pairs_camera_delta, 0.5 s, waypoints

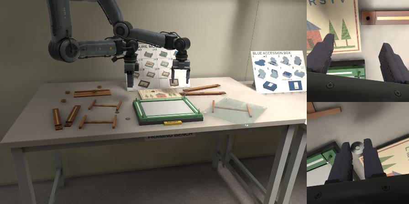R -124 -95 1283, -3 93 37, 5 -37 93, 21. L 154 -122 1370, -2 93 36, 100 4 -4, 73. Base. Camera 485, 3 -93 -37

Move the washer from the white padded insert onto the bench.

R: position x=-1 y=+42 z=+16 grip=-9 | L: position x=+0 y=+0 z=+0 | base forward=+0 left=+0 turn_left=+0.0
